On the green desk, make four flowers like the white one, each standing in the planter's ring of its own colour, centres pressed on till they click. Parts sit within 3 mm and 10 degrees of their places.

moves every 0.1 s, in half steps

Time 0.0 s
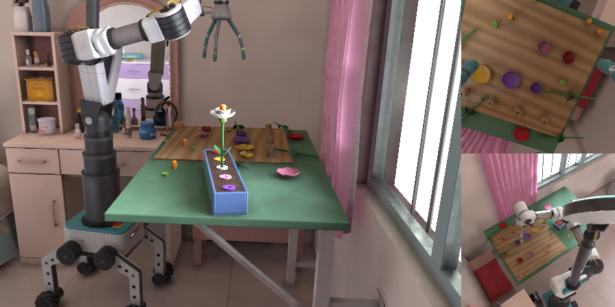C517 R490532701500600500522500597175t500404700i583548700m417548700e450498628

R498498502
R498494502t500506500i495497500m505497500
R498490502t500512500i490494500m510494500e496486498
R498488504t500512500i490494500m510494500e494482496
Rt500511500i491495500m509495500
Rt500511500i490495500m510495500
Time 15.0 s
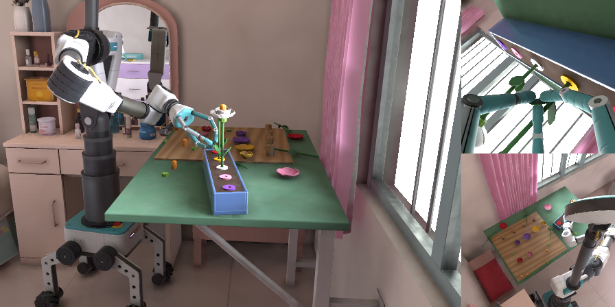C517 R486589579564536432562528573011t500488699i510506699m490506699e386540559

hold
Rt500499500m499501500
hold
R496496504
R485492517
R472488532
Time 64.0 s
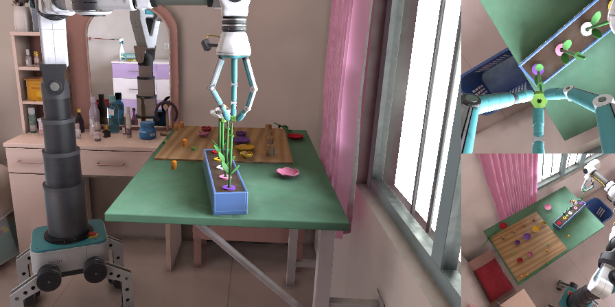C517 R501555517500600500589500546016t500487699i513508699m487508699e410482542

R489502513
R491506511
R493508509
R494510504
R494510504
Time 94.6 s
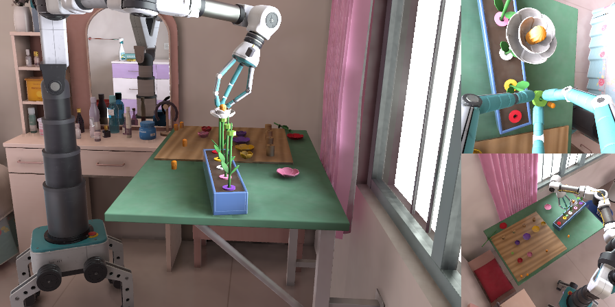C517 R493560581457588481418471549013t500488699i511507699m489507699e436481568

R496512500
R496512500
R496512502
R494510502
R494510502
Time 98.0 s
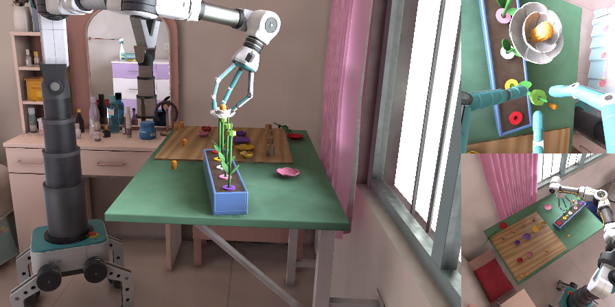C517 R493562581457588481418470548035t500476700i520512700m480512700e436483568

R495432516502494498500
R495446546507484491500
R494468579513472483500
R494498615516460475500e493490486
R494520639518450471500t500504500i497498500m502498500
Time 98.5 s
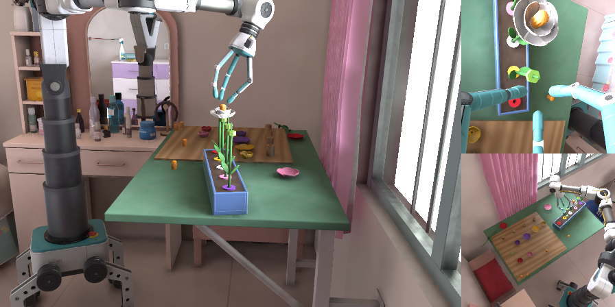C517 R493554590465592481411474536035t500476700i520512700m480512700e434480565

R495538655518446469500t500506500i495497500m504497500
R494550661516442467500t500506500i495497500
R494558661514442467500t500503499i497498499m502499499
R494562659511440465500t500508497i491494496m509495497
R494564657507440465500t500501500i500499500m502499500e523528536
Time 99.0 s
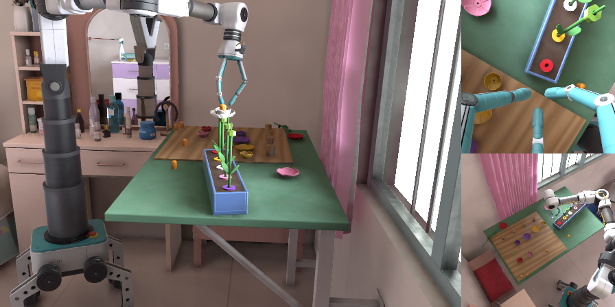C517 R495564619493598481400493498020t500484699i514508699m485508698e436482568

R494568657505440466500t500499501m500500501e527528546
R493572655501442466500
R495576655497442466500
R495578655494442466500
R497582653491442465500
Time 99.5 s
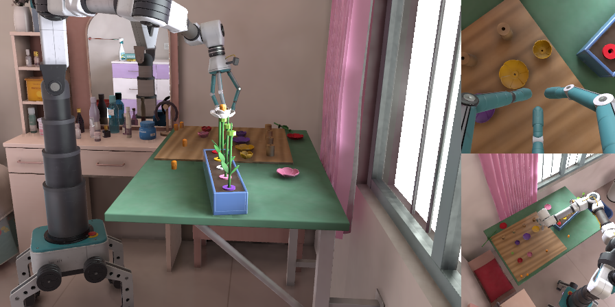C517 R497578649522596484409514460021t500483700i515508700m485508699e442489580

R497584651487444465500
R499586644487448465500
R500582630486454469500
R502576610486462473500
R504564580488472479500
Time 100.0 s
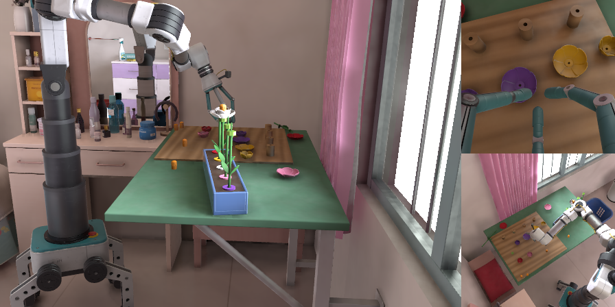C517 R500594675546588486432525432021t500483700i515508700m485508699e448500601

R504550554493480484500
R502530528
hold
R498504504
hold
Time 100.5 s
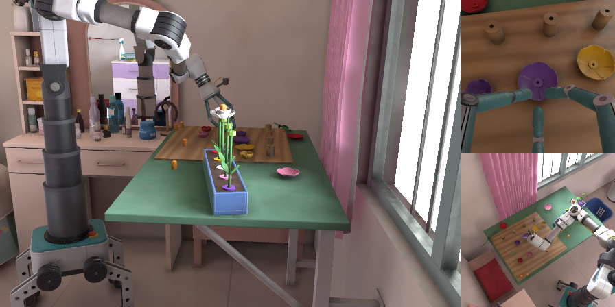C517 R501601682553584487439527425021t500483700i515508700m485508699e448505608

R498498502
hold
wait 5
R502504504500510500500
R509510509500522500500e501508538
R513522513500536500500
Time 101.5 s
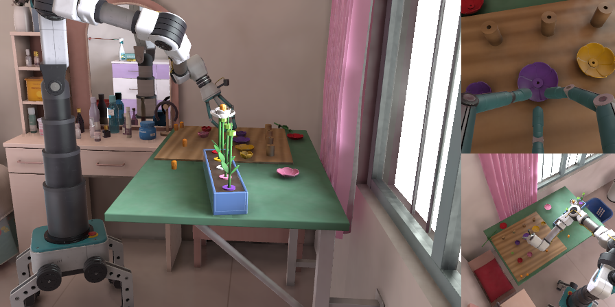C517 R502602683552584485435527429021t500483700i515508700m485508699e448506610

R517528517500542500500
R515538513500542500500
R515542509500534498500
R514538503500522498500
R512530499
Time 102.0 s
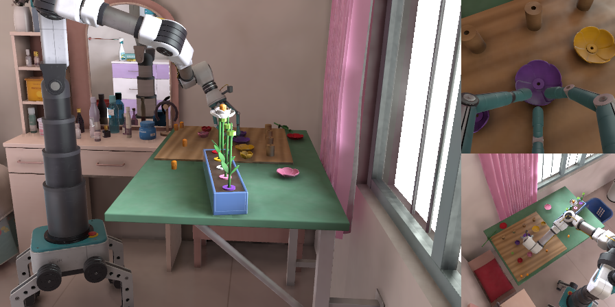C517 R505609684547584473421527446021t500483700i515508700m485508699e447511622

R508518497
hold
hold
hold
R498498500t500503500i497499500m502499500
Rt500505500i495498500m504498500
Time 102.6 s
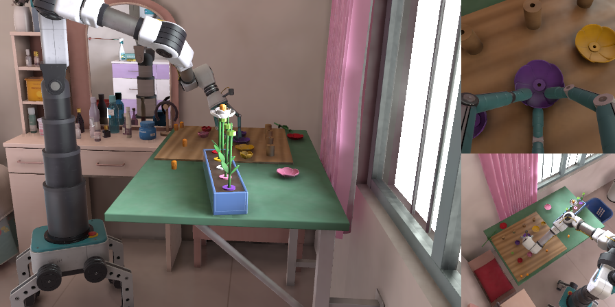C517 R506611683547584473420527446020t500484700i515508700m485508699e447513623

R498498500t500505500
Rt500505500i495497500m504498500
R498498500t500505500i495497500m504498500
Rt500505500i495497500m504498500
Rt500506500i495497500m500500499
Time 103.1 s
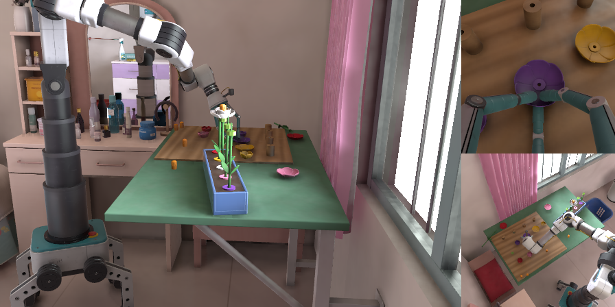C517 R506611683547584473420527446006t500492700i508504700m490506700e447513623

Rt500501499i498499499m502499499
Rt500504498i494497497m508495497
Rt500507497i489494495m514492495
Rt500508497i489495495
R498498500
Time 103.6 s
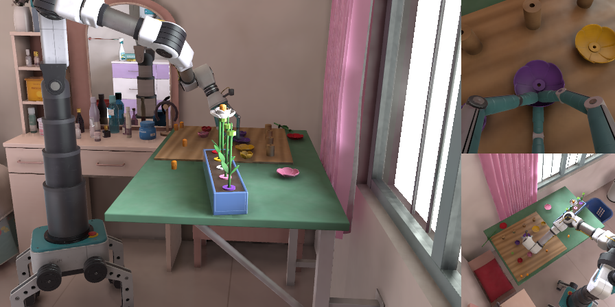C517 R506611683547584473420527446002t500494699i505502699m491506699e447513623

R498500500
Rm511493496
R498502500t500506498
Rt500507498
hold
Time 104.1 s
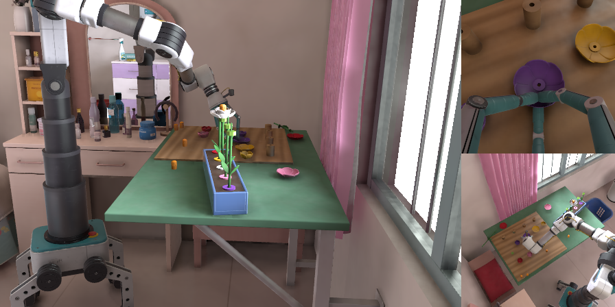C517 R506612683547584473420527446002t500494699i505502699m491506700e446513623

hold
Rt500507497
hold
hold
R498478502t500506498i491496497m510494496
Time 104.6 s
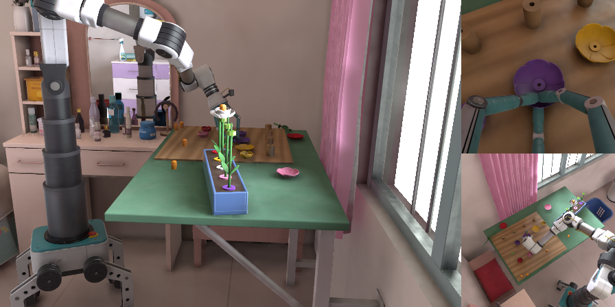C517 R506612683547584473420528446002t500495699i505502699m490506700e446513623

R498456498t500505498i492496497
R497428484500504500500i492497497m509494496
R495410464500506502500i493497497m508495497
R497392434500512502500
R501384406500520504500
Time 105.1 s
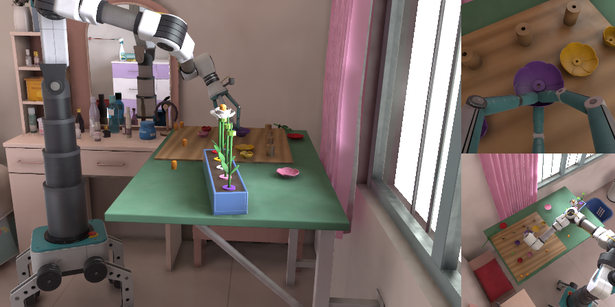C517 R506598677546584472418527449002t500494699i505502699m491506699e448507616

R505380383500526504500e504428397
R508384369502530506500t500504498
R510390361500534506500t500504499
R511398355500536504500
R513404351498538504500
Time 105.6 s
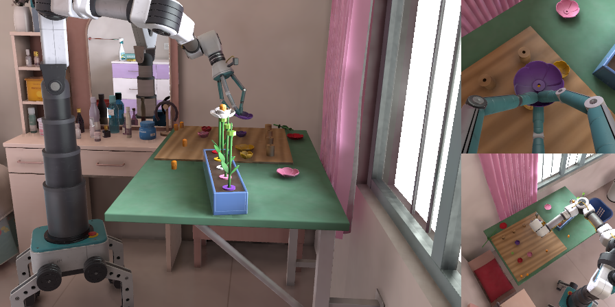C517 R507579654538586465410526465002t500494699i505502699m491506699e448494596

R513410349498540504500
R513414347496540502500m507495497
R513418345496540502500
R510422343494540500500e466464422
R510426339494542500500e462466425
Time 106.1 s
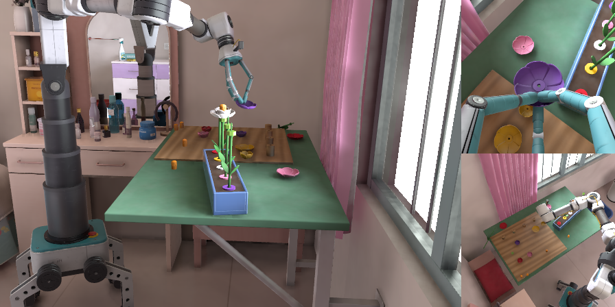C517 R509563623526586456403524489002t500494699i505502699m491506699e442487578

R508430337494542500500e463470431
R506436335492542499500e463478437
R504440335490542499500e466482444
R502446333490542497500
R498452332488542497500
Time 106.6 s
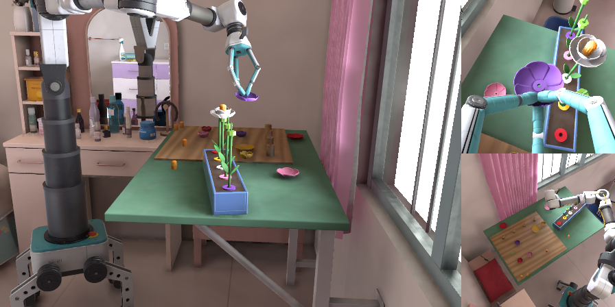C517 R510550588512583446405525517002t500494699i505502699m491506699e435482566

R493462330488542495500
R483476331486540495500
R476490335485538493500
R461510356486532495500
R453526383488524495500
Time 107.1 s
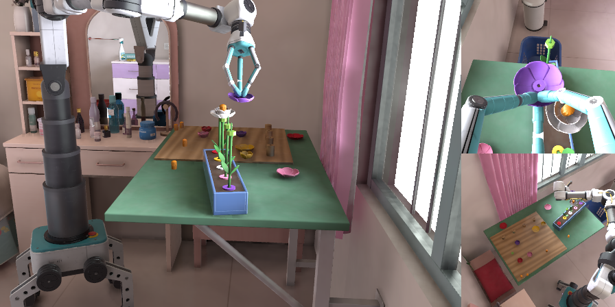C517 R506548556499578438413530538002t500494699i505502699m491506699e427482556

R454534419492516497500e463510463
R460532451e470502470
R472522476e483500483
Ri494498498e489502491
hold
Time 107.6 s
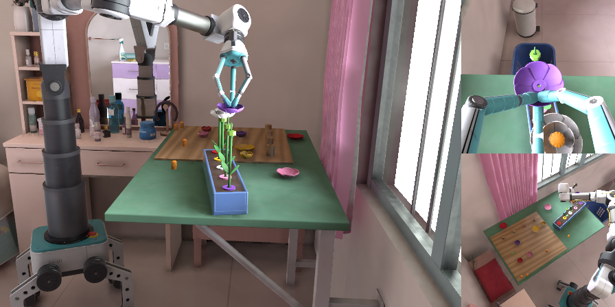C517 R500553547497577436415532542002t500494699i506502699m491506699e421483551

hold
hold
hold
hold
hold
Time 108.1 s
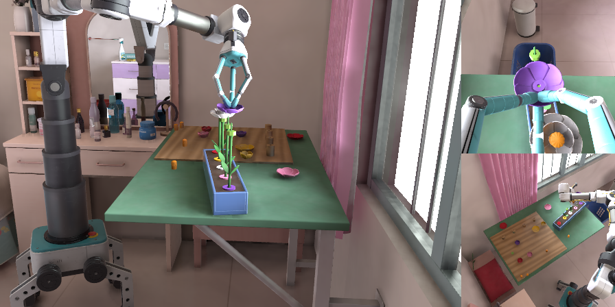C517 R500553547497577436415532542002t500494699i506502699m491506699e421483551

hold
R499498482498502500500
R501498458498506498500
R504500423496510498500
R507500401496514496500
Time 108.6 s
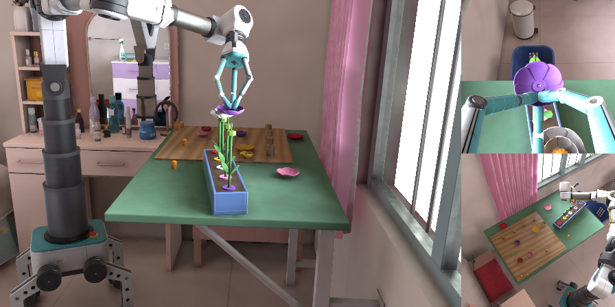C517 R500553540495576435417533544002t500494699i506502699m491506699e420484550

R509502399494514496500
R507504411494512496500
R504508440
R499510466
R499512486498502498500
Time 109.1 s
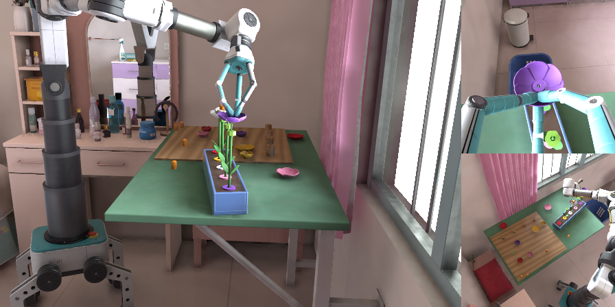C517 R502555526492574433420535549002t500494699i506502699m491506699e420485549

R498512496
R498510500
hold
Ri493497497m506496498
hold
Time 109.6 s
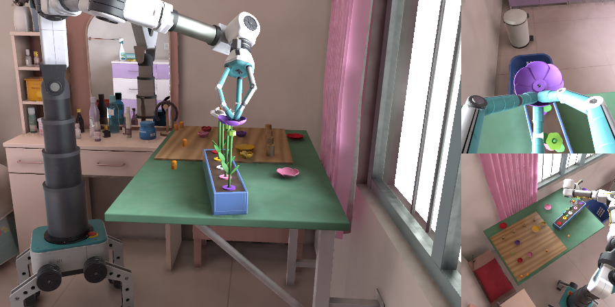C517 R502557526492574433420536549002t500494699i506502699m491506699e420486549

hold
R496504502t500509497i488495496m512493496
R496510502t500514494i482491492m519489492
R496516502t500515494i480490491m520488491
R496514502t500511495i485492493m515491493
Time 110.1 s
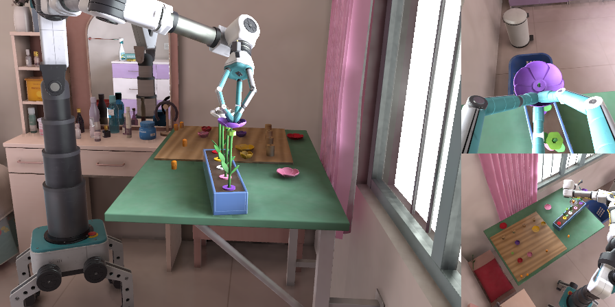C517 R502559526492574433420536549001t500495698i505502699m491506699e420486549

R496510502t500503499i495497498m505497498
R496506502t500499500i501500500m499500500
Rt500498500i501501500m498501500
Rt500498500i502501500m498501500
Rt500497500i502502500m498501500
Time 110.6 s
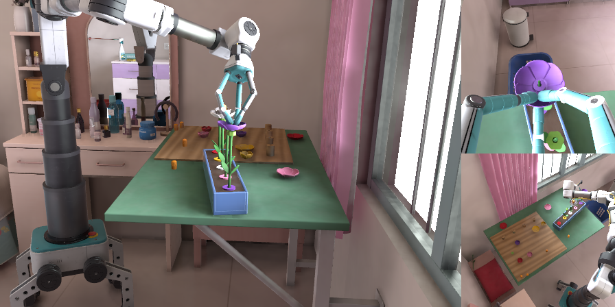C517 R502560526492574433420536549006t500492699i507502699m489507700e420486550

Rt500494500i506504500m496502500
Rt500491501i508506500m494503500
Rm496502500
Rt500496501m499500500
R496494502t500498500
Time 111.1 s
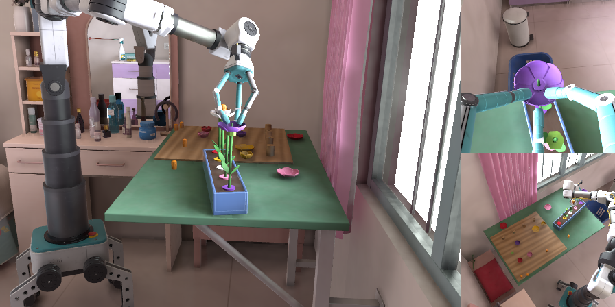C517 R502560526492574433420536549023t500483700i515509699m484510700e420486550

R499486516
R503472534
R514458549500498500500
R526446558502496500500e528484528
R548444579506486502500e543482541
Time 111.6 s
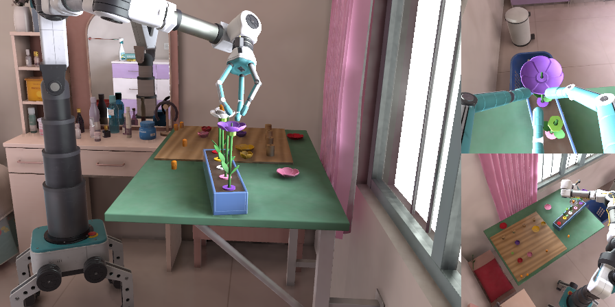C517 R505555533493574433420535548023t500482699i516509699m484509700e422485551

R568450601510476503500e552482554
R579474624515462507500e555492560
R584502638517452507500t500501500i499500500m501499500e551498560
R579532641519444507500
R572554639516440505500
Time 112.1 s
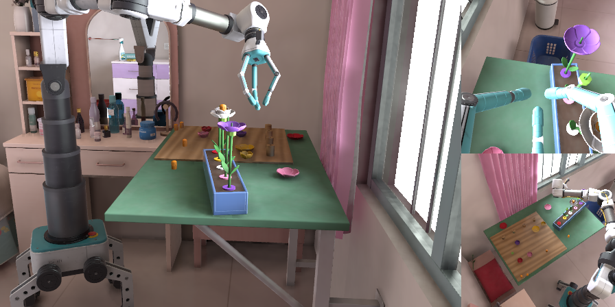C517 R519553554504580440409529531022t500483699i515509699m485508700e431483562

R564574636516438505500
R560590630512436503500
R553604622510436501500
R547616615508438497500
R540630605506440498500e517548535
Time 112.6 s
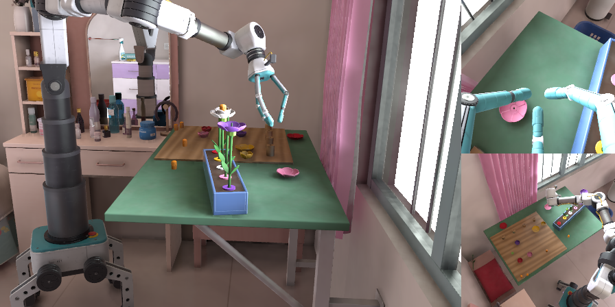C517 R533571579525584452403525494021t500483699i515509699m485508700e436489569

R533640590504446496500e515554535
R523638568502456496500e513556535
R513630545502466496500e506558530
R504604524500478496500e502548522
R499578510
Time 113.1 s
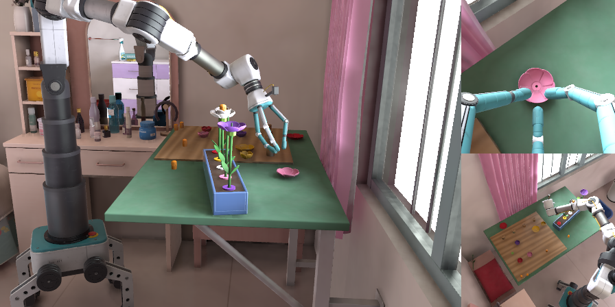C517 R539598593539584462410527467021t500483699i515509699m485508700e439499576

R496546504
R496522500
hold
hold
hold
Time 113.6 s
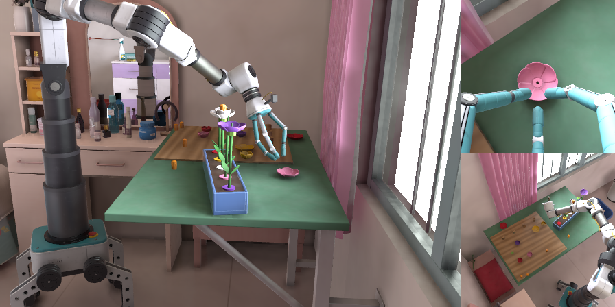C517 R539603593540584463410527466021t500483699i515509699m485508700e439502577

R500510494502488500500
R501526488502480500500
R503544482500474500500
R505552482500478498500
R507548485500484498500
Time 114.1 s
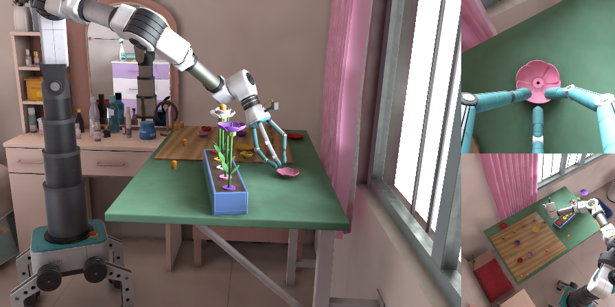C517 R540609591544584468415527455021t500483699i515509699m485508700e437504575

R509534489
R506520494
hold
R500502500500500500500
R498498500
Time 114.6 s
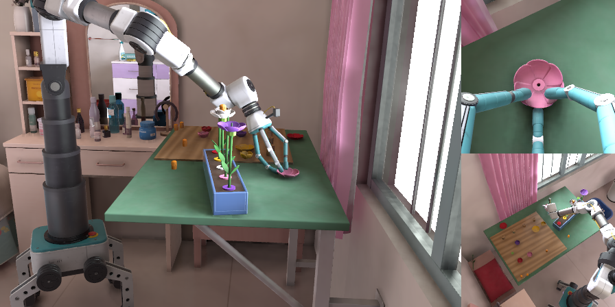C517 R542613589545584469416528453021t500483699i515509699m485508700e437506576

hold
Rt500503500i498499500m503499500
Rt500505500i496498500m505498500
R496498502t500505500m505497500
Rt500505500i496498500m505497500
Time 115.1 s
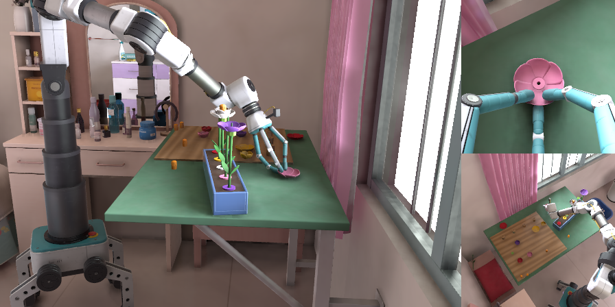C517 R542613589545584469416528453012t500488699i511507699m490506700e437506576

Rt500505500i497498500m505497500
Rt500505500i496498500m501499499
Rt500499500i496498500
Ri495498500
Ri495498500
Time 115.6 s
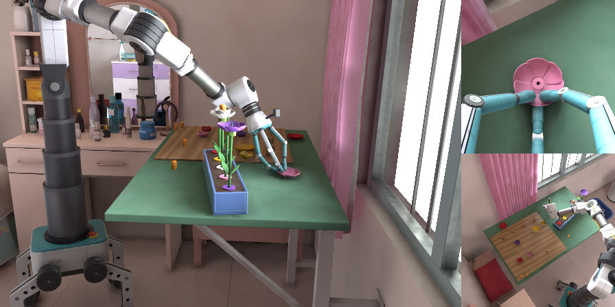C517 R542614590545584469416528453008t500489700i507504700m489506700e437506576

R498496500i495497500m501500500
Rt500504499i496498498m505498498
Rt500508497i491496495m511495496
Rt500509497i490496495m512494495
Rm512494496
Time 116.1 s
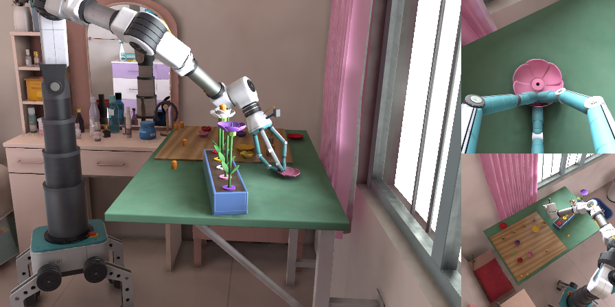C517 R542613589545584469416528453003t500493698i505501698m490505699e437506576

R496498500
R496500500
hold
hold
hold
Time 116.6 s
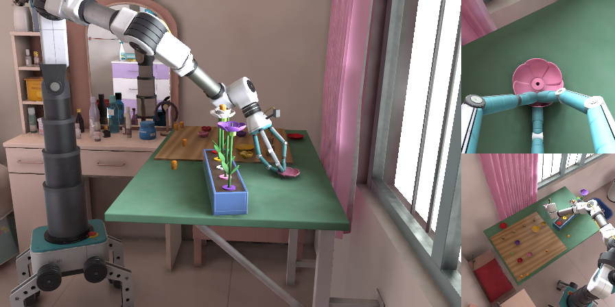C517 R542614589545584469416528453003t500493698i505501698m490505699e437507576

R498478502
R498454500i492497497m510495496
R497412492504506498500t500504499
R494376478510512495500i493498498m509496497
R489350463519526491500m508496497
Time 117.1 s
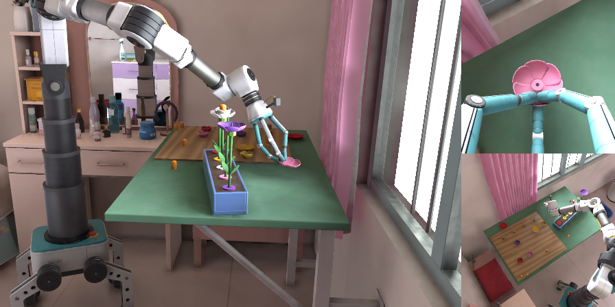C517 R542601588545584470415530457003t500493699i505501699m490505699e436502572

R480342449531540486500t500504499i494498498e456430415
R471346440543556483500
R463354433551568480500m507496498
R459368429559578480500
R454380425563584479500
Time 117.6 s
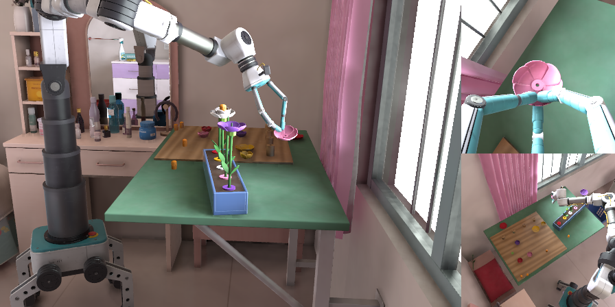C517 R537574576545586478412547504003t500493699i505501699m490505700e424490554

R452394425565588479500
R450402425567590481500
R448412426567592483500
R446418426567592487500m507495497
R447426428569594489500
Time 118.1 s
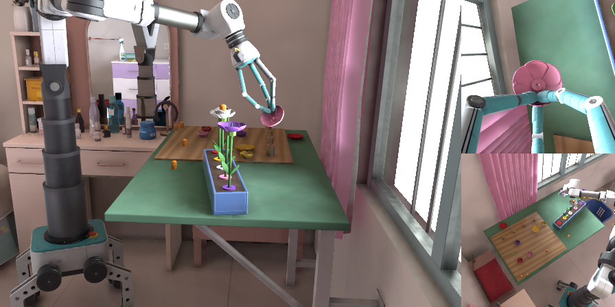C517 R527557562546588489441540571003t500493699i505501699m490505700e408485540

R447430428570594491500t500503499
R447436428570596495500
R447440428570596497500
R445446430570596499500
R445452432570596501500
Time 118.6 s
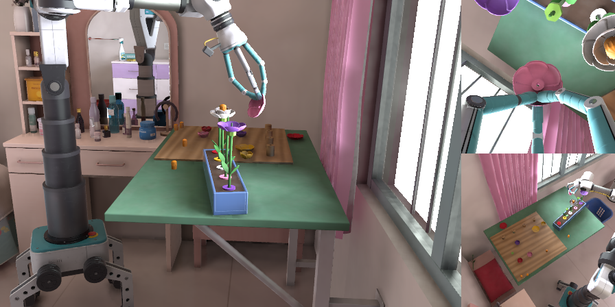C517 R518546549546589501499499600003t500493699i505501699m490505699e394482532

R443456432571596505500
R443458432573596509500e444500478
R443462434571596511500e448504480
R443464434571596513500e451508484
R443468436571596517500
